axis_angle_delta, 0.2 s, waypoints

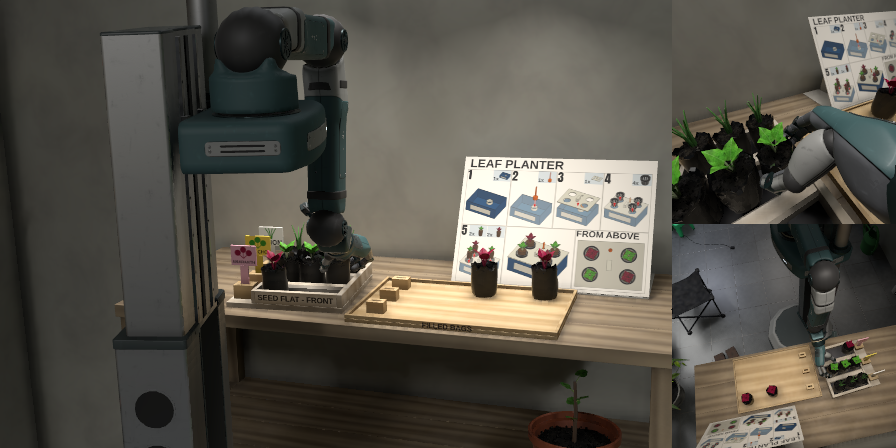R 119 528 68, -43 60 -68, 82 58 0, 57, tips 16 11 125, 21 83 126, 4 82 125. Base. Camera 363 -1516 634, -12 97 -22, 99 11 -4

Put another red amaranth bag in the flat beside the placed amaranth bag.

position: 0.1 -0.2 1.2; gripper: 7.3; thumb: 0.0 -0.9 0.0; index: 0.0 0.8 0.0; middle: 0.0 0.8 0.1
base: 0.0 0.0 0.0
